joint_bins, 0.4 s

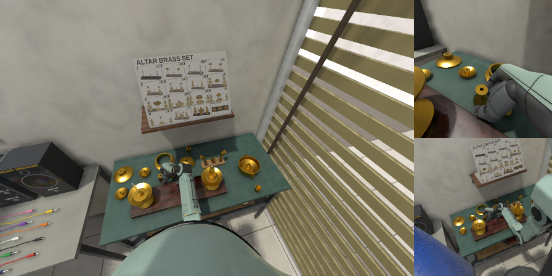R joints -1 11 81 36 -61 -10, 628 166 31, -11 48 -87, 97 23 0, 21, tips 19 28 149, 20 83 150, 8 53 83, -13 49 73. Torso joints 721. Base. Head -12 46. Camera 109 -17 902, 67 -15 -72, -21 -98 0

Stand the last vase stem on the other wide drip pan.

125 126 159 119 105 148 13 128 128 128 128 128 128 128 128 124 128 129 125 128 128 128 128 128 128
